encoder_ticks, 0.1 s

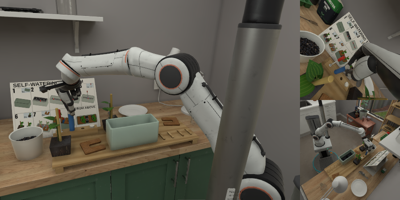R joints -58 38 63 -49 52 22, 554 635 179, 22 -10 -97, 79 60 12, 6, tips 22 48 176, 22 88 178, 9 61 100, -14 57 89, -30 57 80. Torso joints 527. Base. Camera -339 318 579, 93 -6 -35, -5 -100 5
1382,2476,2770,1491,2644,2296,6,22,48,176,22,88,178,9,61,100,-14,57,89,-30,57,80,527,0,0,2048

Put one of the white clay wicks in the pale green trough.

1383,2472,2760,1495,2656,2282,0,22,56,174,23,81,176,9,61,96,-14,58,85,-29,58,77,527,0,0,2048
